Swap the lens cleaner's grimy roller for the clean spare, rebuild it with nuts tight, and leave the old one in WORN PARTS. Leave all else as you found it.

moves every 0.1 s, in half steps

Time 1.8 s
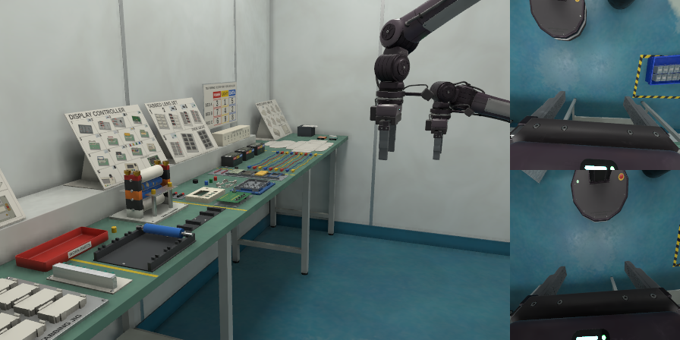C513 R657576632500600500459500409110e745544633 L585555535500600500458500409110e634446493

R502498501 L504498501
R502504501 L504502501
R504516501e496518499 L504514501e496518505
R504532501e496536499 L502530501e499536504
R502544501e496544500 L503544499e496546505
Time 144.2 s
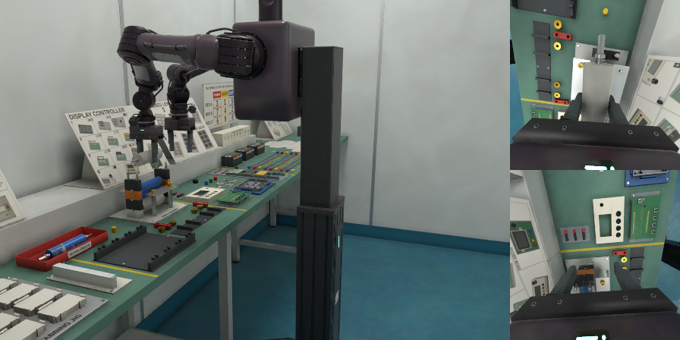C513 R428580682500600500593500463070e489482714 L404583646501600500406501534043e420484577

L490524522
L497528503502504501500
L500518494
L502504494
hold
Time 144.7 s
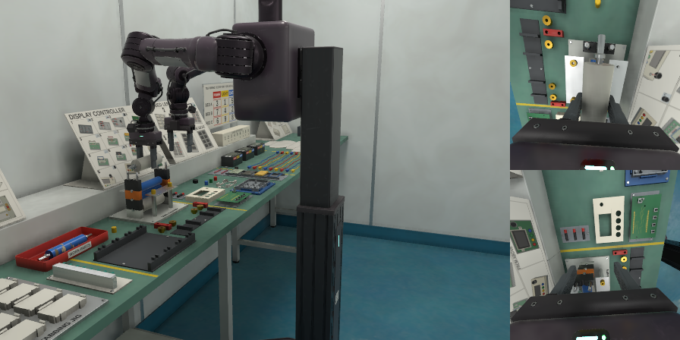C513 R428579682500600500593500463070e489482714 L403588648500600501407500537043e422488581

hold
hold
hold
hold
L501496492
hold
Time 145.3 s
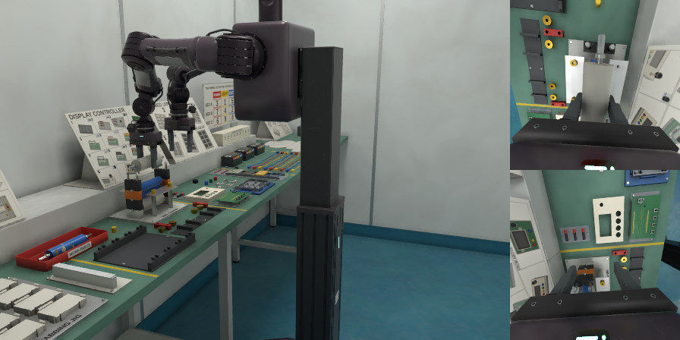C513 R428580682500600500593500463070e489482714 L403588647500600500407500537043e421488581

hold
hold
L503510499
L503524499
L501534498
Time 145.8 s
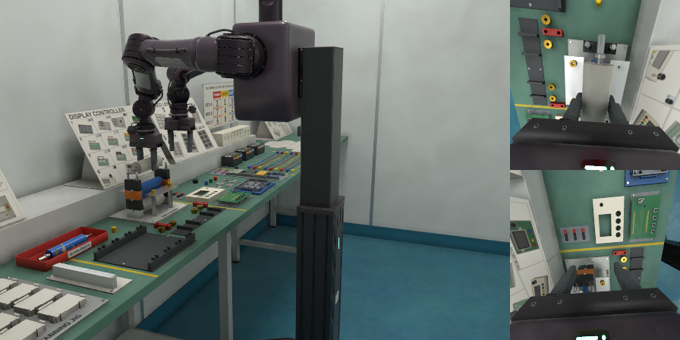C513 R428580682500600500593500463070e489482714 L403591648500600500407500537043e422490581

L501536496
L501532496499500502500
L501524496
L503512497
hold
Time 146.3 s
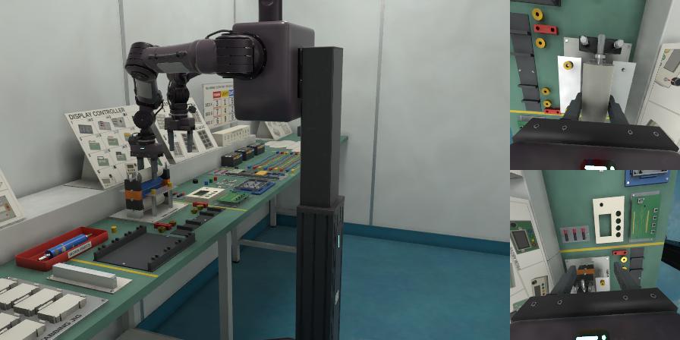C513 R428580682500600500593500463070e489482714 L403599648500600500407500537043e423495583

hold
L501498496500500500515
hold
hold
hold
hold
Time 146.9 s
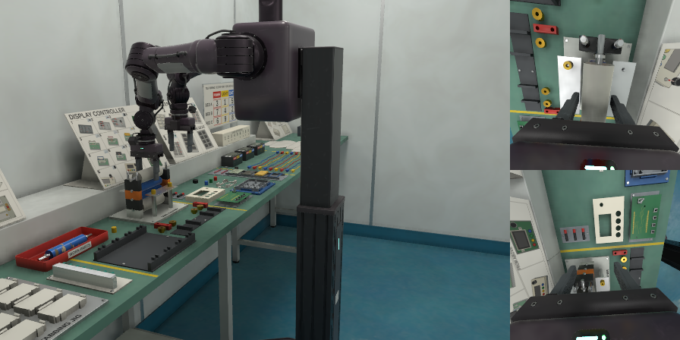C513 R428580682500600500593500463070e489482714 L403599648500600500407500537058e423495583

hold
R504498495 L501494496
R516500487 L501478496
R531506475e505500504 L503458497
R547518460e503508503 L504438495
R559532452e501518503 L505426493
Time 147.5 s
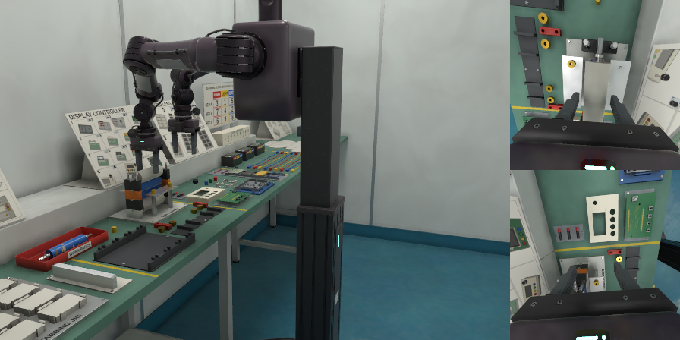C513 R434582677500600500593500463070e491483715 L403590648500600500407500538058e422490582

R556552453e496528500 L510434485
R543568459e487536495 L519454471500500500505
R530580466 L533480451
R521586474 L547498432501500498509
R517586477 L556508419
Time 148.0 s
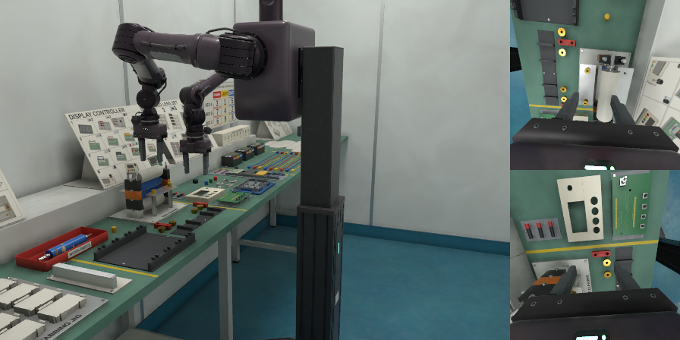C513 R445601667500600500593500463070e488493713 L410581638500600500407500537066e417483569

R518582479 L559520411498500499503
R515562484e484532485 L553540415
R511540489 L540560421
R504518495 L525578433
R503506499 L513590443
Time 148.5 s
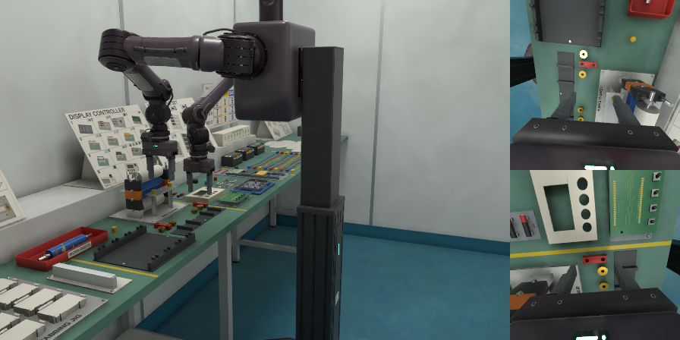C513 R448616664500600500593500463070e484502710 L422594616500600500407500537069e414490552

L509596448e499546480
L508592450
L507570460
L504548472
L503524486
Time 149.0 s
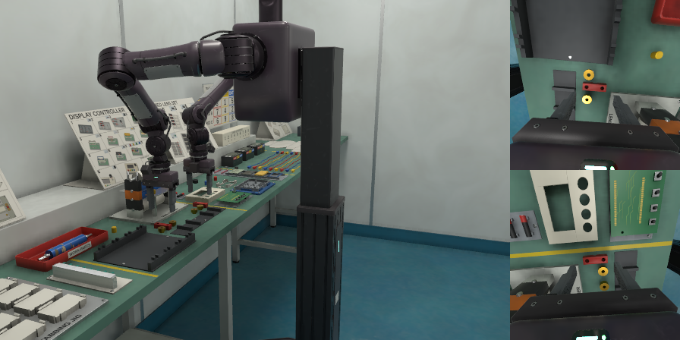C513 R448616664500600500593500463070e485502710 L424616605500600499407500537069e414501547

hold
hold
L503498499
hold
hold
L502498501
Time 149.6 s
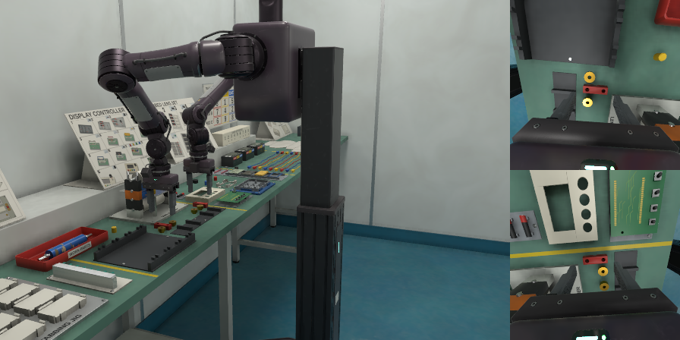C513 R448616664500600500593500463070e485502710 L424616604500600499407500537069e414501547

hold
hold
hold
R501512498 L501512498
R501526498 L501528498502500501500
R503540499 L501542498
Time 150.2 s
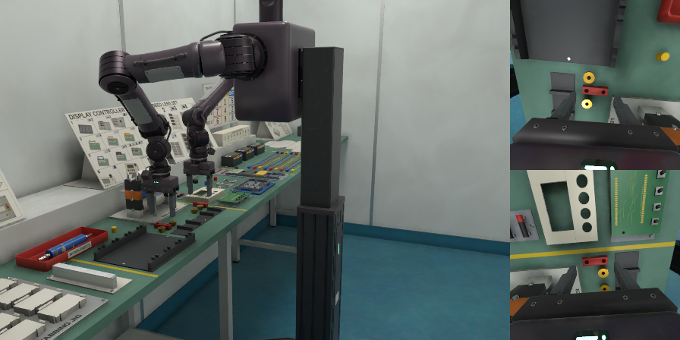C513 R448619664500600500593500463070e484504710 L424620604500600500407500537069e414503548

R503548499 L501548498
R503542499 L503542499
R501528498 L502528501
R503514499 L503512499
hold
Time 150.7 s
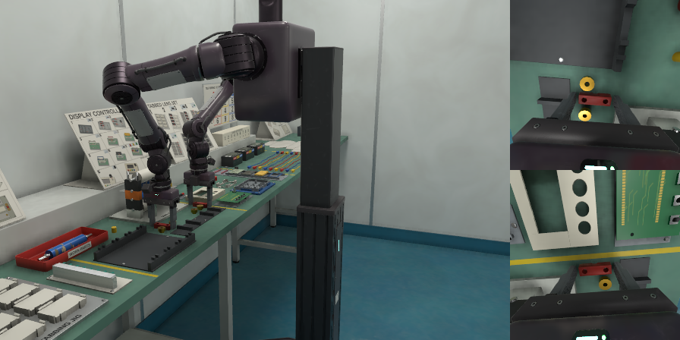C513 R448629664500600500593500463070e483510707 L424629605500600500407500537069e415509550

L501498498
R502498501500500500477 L501500498500500500477
R500498500
hold
hold
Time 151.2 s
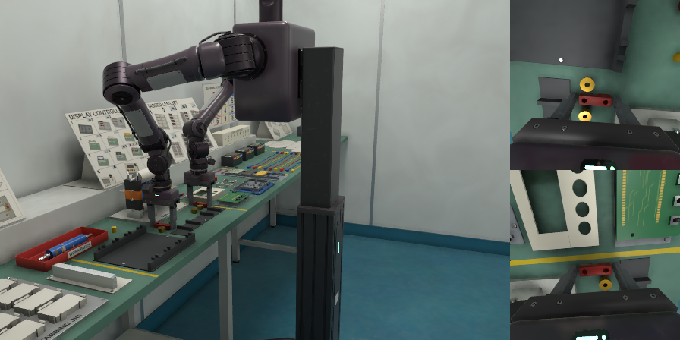C513 R448629664500600500593500463062e483510707 L424629604500600500407500537069e415509550

hold
hold
hold
hold
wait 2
R503478499 L501476498
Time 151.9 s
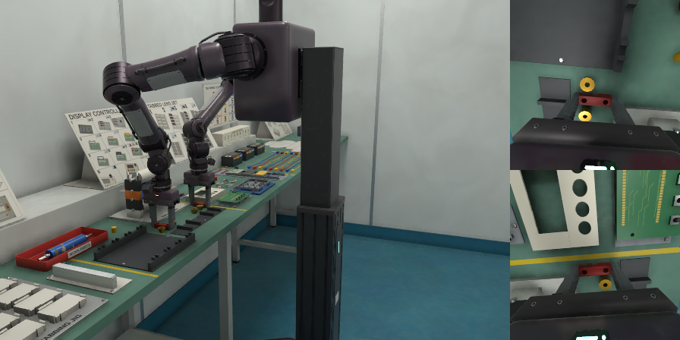C513 R448629664500600500593500463057e483510707 L424629604500600500407500537057e415509550

R503452499e503470510 L500450500
R498424499e505452515 L499426502
R493406497e505444515 L498408506
R484400496 L491400512
R476400495 L484398520
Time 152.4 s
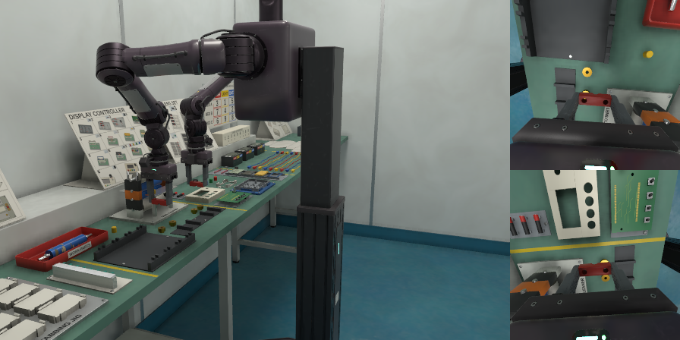C513 R445606664500600500593500463057e485497711 L422606607500600500407499537057e414497545

R468400494 L480400525
R463402495 L477404528
R453410500e486452486 L468412533
R441422504 L456422539
R424446510 L436446546
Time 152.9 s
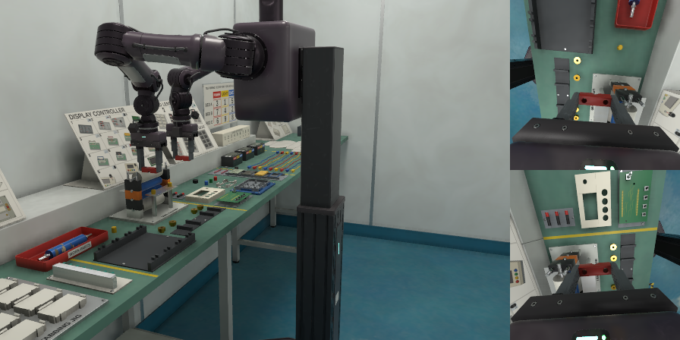C513 R431582664500600500593500463057e483485709 L412582616500600500407500537057e414485547

R411472516 L423472550e504484557
R414492519 L425490547
R430502516 L437502536
R456514509 L462516522
R480522503 L483522511
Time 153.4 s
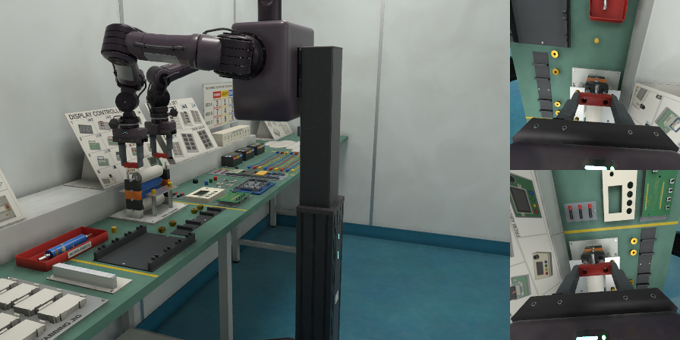C513 R412582668501600500593499463057e474485700 L395582626500600500407500537057e415484559

R496516500 L497516503
hold
hold
R503500499
R503502499 L501502498
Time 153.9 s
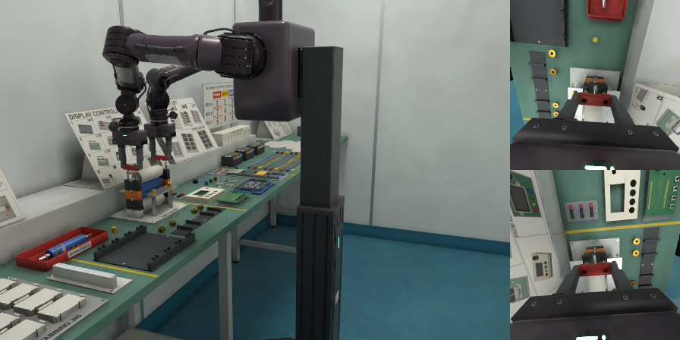C513 R412584668500600500593500463057e473486700 L395584627500600500407500537057e415486561

R503506499 L501506498
R503508499 L503508499
R503510499 L503508499
R503510499 L503510499
R503510499 L503510499
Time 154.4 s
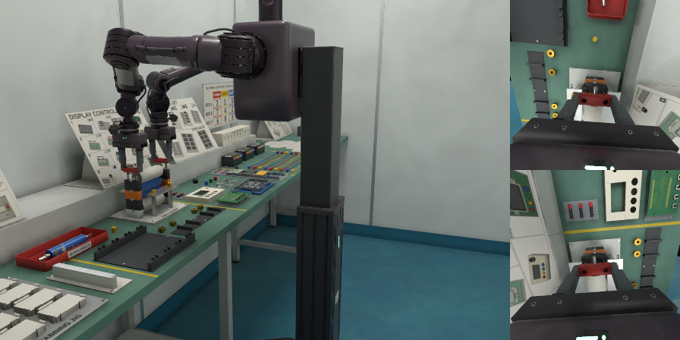C513 R412586668500600500593500463057e472487699 L395586627500600500407500537057e415487561

R503510499 L503512499
R503508499 L501510498
R502504501 L503506499
R501500503 L502500501
R502500501 L503500499
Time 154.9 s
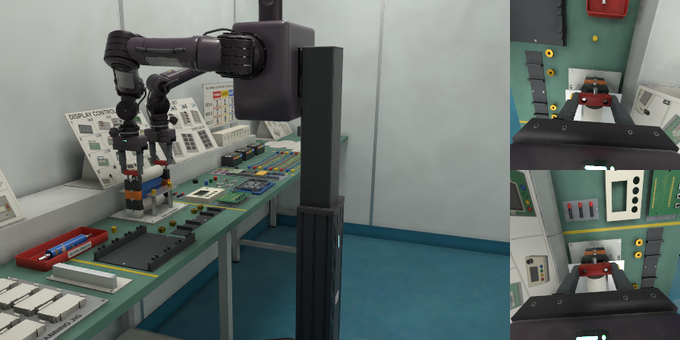C513 R412588668500600500593500463057e472489699 L395589627500600500407500537057e415488562

R504500495 L504500495
R502500494 L503500493
R499498497 L498500495
R502498501 L500498500
R508498501 L506500502
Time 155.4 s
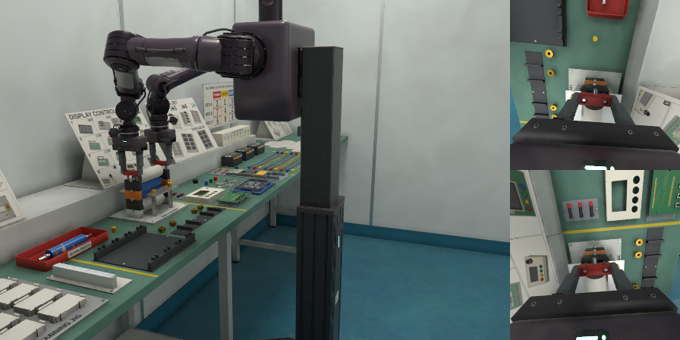C513 R412589668500600500593500463057e472489699 L395589626500600500407500537057e415489561

R506498500
R503500499 L503500499
R501502498 L501502498
R501506498 L501506496
R503510499 L503510497
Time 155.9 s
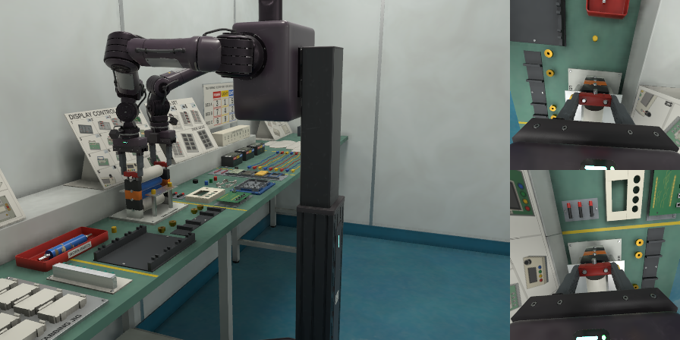C513 R412590668500600500593500463057e472489699 L395590626500600500407500537057e415489562

R503510499 L503510499
R503510499e493502491 L503510499
R503510499 L503510499
R503506499 L503506499
R503502499
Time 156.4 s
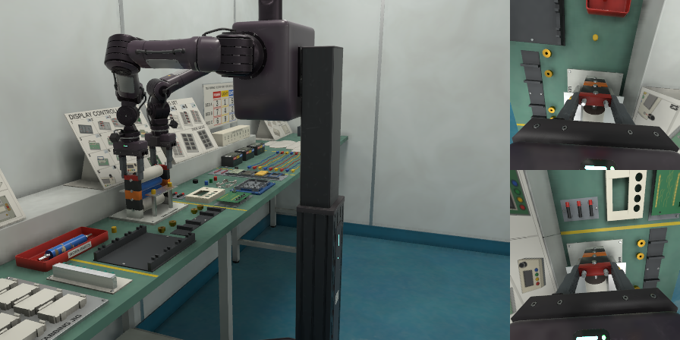C513 R412593668500600500593500463057e472490698 L395593627500600500407500537057e415491562

L501500498
hold
hold
R503500499500502500513 L503500499500500500513
hold
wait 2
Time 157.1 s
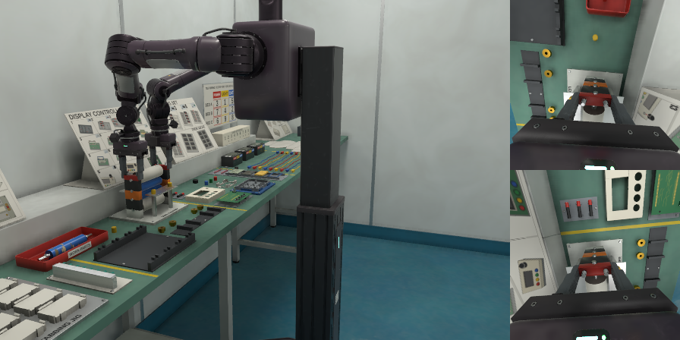C513 R412593668500600500592500462057e471490698 L395593627500600500407500537057e415491562

hold
hold
hold
hold
R503492499 L503492497
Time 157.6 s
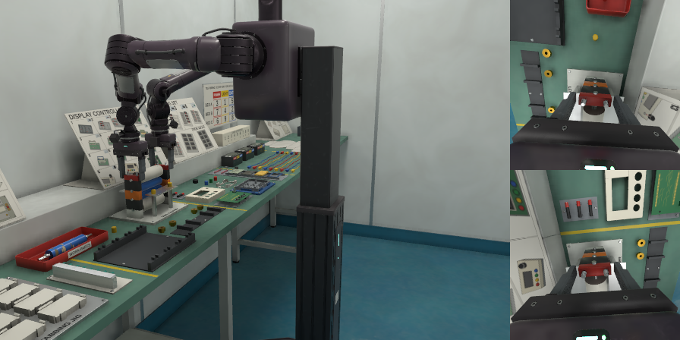C513 R412593668500600500592500462070e472490698 L395593627500600500407500537070e415491562

R503482499 L501482498
R503468499 L501468498
R503458499 L503456499
R510454497500494500496 L510452495500506500496
R520456493500486500500 L521456491500514500500e500470487
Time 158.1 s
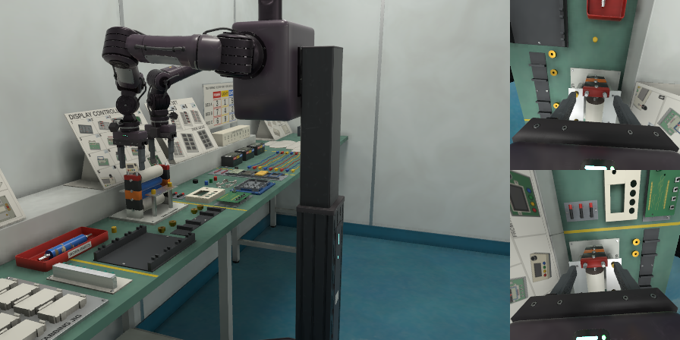C513 R413583668500600500594500465070e473486700 L396583626500600500409500540070e415486560

R538468484500474500485 L539468482500526500485e501470481
R560486478500458500500 L559486473500542500500
R577502471500442500472e524482522 L577502467500556500482
R589514467500430500500 L587514462500568500500
R589530467500424500493 L587530462500578500493
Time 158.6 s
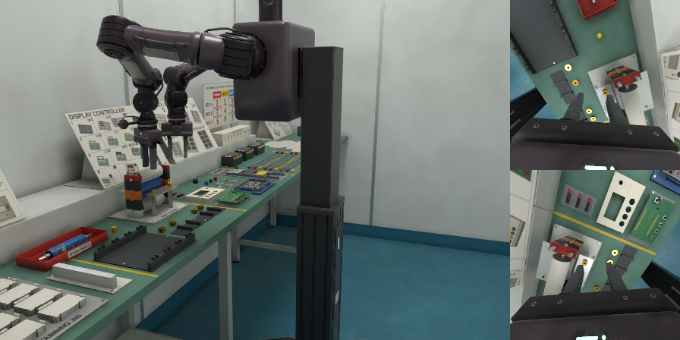C513 R432583661500600500599500515036e480481706 L414583618500600500439500580036e414480552

R580552470500418500500 L577550465500582500500
R562572476500418500500 L562572472498580499500e498522516
R544586485500424500500 L544588480498576499500e499528532
R533594491500428500500e485552490 L531594486500574500500e497548525
R529596492500430500500 L526594488502570501500
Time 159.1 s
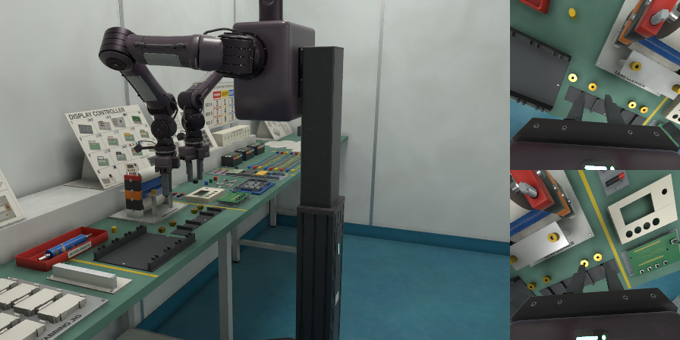C513 R445602656500600500568500573035e479489706 L427602613500600500503500600035e414487555

R524582492500440500500 L523582489502560501500
R520558493500456500500e501554498 L519560490500544500500e501566492
R512534496500474500500 L511534493500526500500e501560481
L504514495
R501500498501498503500 L502500501502504501500
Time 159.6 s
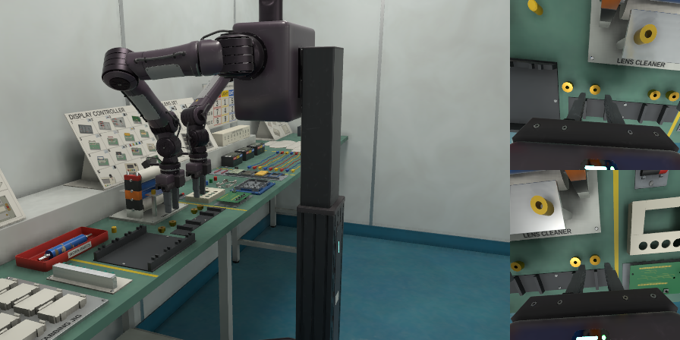C513 R449617655500600500538500593035e477500704 L431617611500600500537500593035e414500555

hold
R503498499500500500500
R503506499 L501506498
R500518500 L501518498
R500532500e505536498 L501532498e506538502
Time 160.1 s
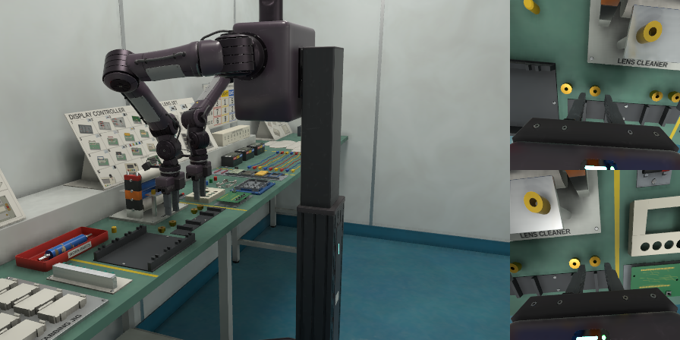C513 R448620655500600500538500593035e477501704 L430619611500600500538500592035e414501556

R500544500e508548496 L500546500500498500500e508550501
R504546500 L501546498e509542505
R503536499 L502534501
R503522499 L503520499
L503508499
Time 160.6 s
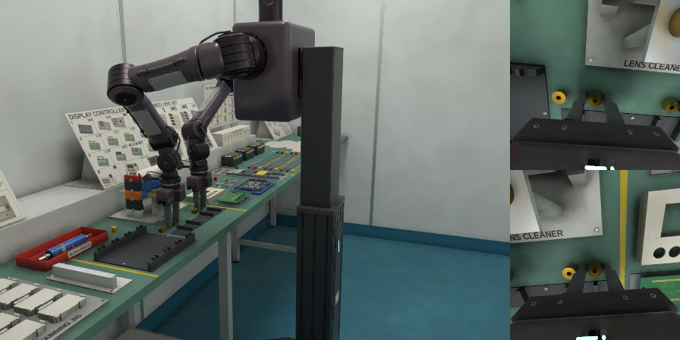C513 R449629655500600500538500593035e478510703 L430629611500600500537500593035e416510556

hold
hold
R500498500500500500477 L501498498500500500477
hold
hold
hold
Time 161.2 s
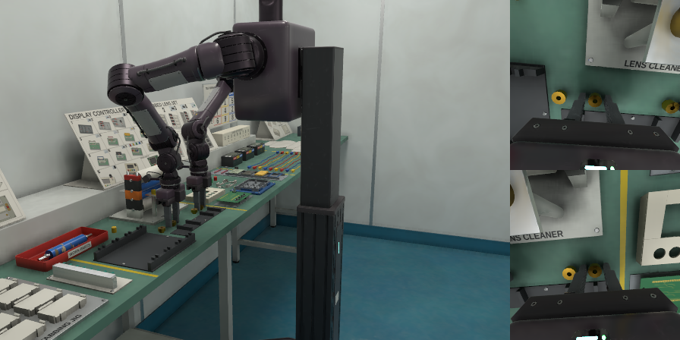C513 R448629655500600500538500593024e478510702 L430629611500600500537500593034e416510556

hold
hold
hold
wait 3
R503478499 L503476499
R503452499500498500500 L503450499500498500500
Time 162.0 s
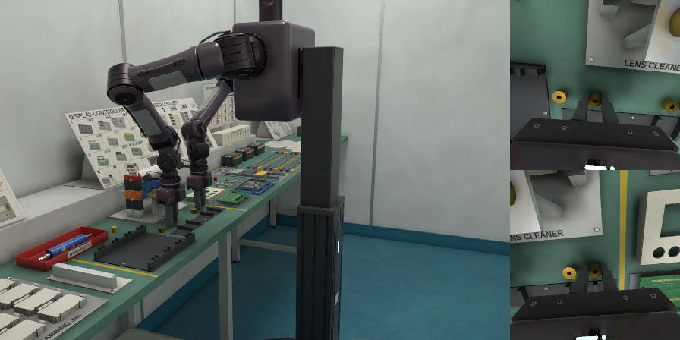C513 R449629655500600500538500593022e478509703 L431629611500600500537500593022e416509556

R498426499500486500500 L497422501500484500500
R496410500500470500500 L495408502500464500500
R489412502500444500500 L490416503500438500500
R483426504500422500500e493432497 L488434504498416499500e497484484
R481434506501410498500 L483442506498406499500e498486489
